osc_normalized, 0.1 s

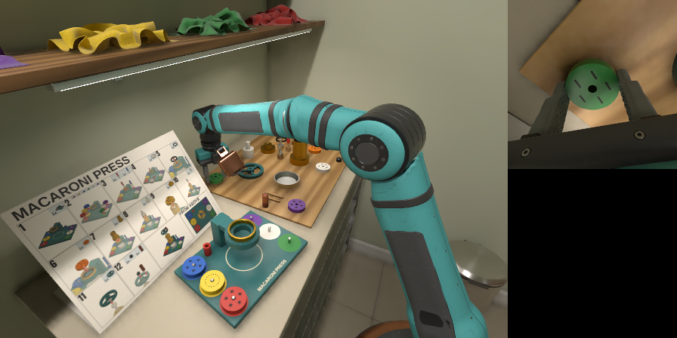R 852 -241 33, 0 1 -100, -55 -84 0, 54. Camera 337 404 559, 41 -75 -52, -89 -46 -4

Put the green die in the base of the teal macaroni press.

[0.000, 0.001, 0.017, 0.000, 0.000, 0.000, 0.21]
